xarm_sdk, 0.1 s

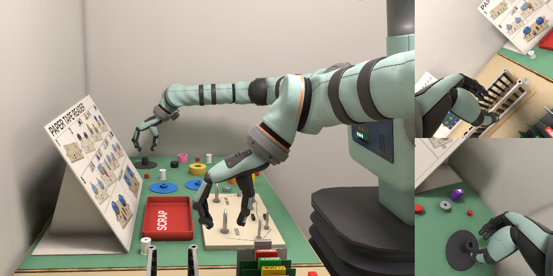R 617 -533 63, 0 0 -100, 100 0 0, 30, tips 12 18 104, 18 60 105, 3 60 106. L 450 250 174, 0 0 -100, -100 0 0, 35, tips 12 -15 105, 18 -63 105, 4 -63 105. Base. Camera 530 802 438, -9 -97 -25, -100 8 3
right.set_servo_cartesian([617.0, -533.0, 62.7, 179.9, 0.0, 90.2])
right.set_gripper_position(313)
right.move_thumb(12.4, 18.0, 104.2)
right.move_index(17.7, 60.3, 105.2)
right.move_middle(3.5, 60.2, 105.5)
left.set_servo_cartesian([449.7, 249.8, 174.4, -180.0, -0.1, -90.0])
left.set_gripper_position(371)
left.move_thumb(12.2, -15.5, 105.1)
left.move_index(17.7, -63.1, 105.4)
left.move_middle(3.5, -63.5, 105.3)
base.move(0.0, 0.0, 0.0)

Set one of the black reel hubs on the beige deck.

right.set_servo_cartesian([617.8, -532.7, 49.8, 179.9, 0.0, 90.2])
right.set_gripper_position(312)
right.move_thumb(12.6, 17.7, 104.2)
right.move_index(17.7, 60.5, 105.3)
right.move_middle(3.5, 60.1, 105.5)
left.set_servo_cartesian([449.7, 249.6, 174.6, -180.0, -0.1, -90.0])
left.set_gripper_position(369)
left.move_thumb(12.3, -15.2, 105.1)
left.move_index(17.7, -62.7, 105.6)
left.move_middle(3.5, -63.7, 105.3)
base.move(0.2, 0.0, 0.0)
